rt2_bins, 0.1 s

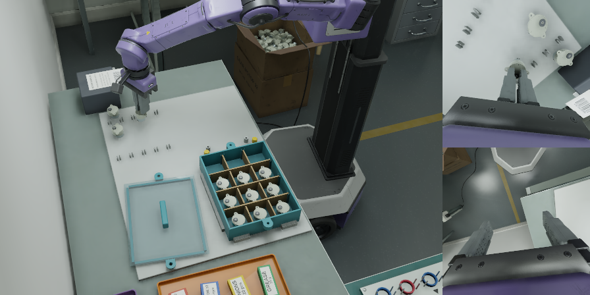R 330 -75 274, 0 0 -100, 0 100 0, 94. L 642 211 76, 0 0 -100, 60 -80 1, 10. Base. Camera 646 1285 1036, -15 -67 -73, -98 20 1

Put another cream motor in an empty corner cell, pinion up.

0 128 128 128 128 128 128 0 126 132 133 128 130 143 254 128 128 128
